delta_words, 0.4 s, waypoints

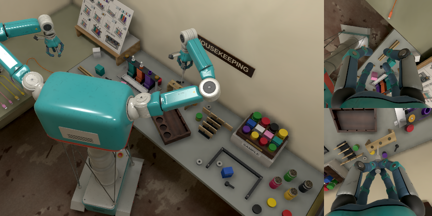R 170 1205 1089, 1 100 0, 37 0 93, 5, tips 0 -9 122, 9 0 122, 0 9 123, -9 0 123. L -560 1274 1229, 1 100 -1, -67 1 75, 35, tips 0 24 123, 24 0 123, 0 -24 123, -24 0 123. Base. Camera 1545, 3 83 56, 100 -4 0

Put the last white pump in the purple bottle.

R left 92 up 5 away 62 ccw 13 close 5t500520486i472500478m500470476r531500475 L right 0 close 1t500500500i500500500m500500500r500500500 B500500500
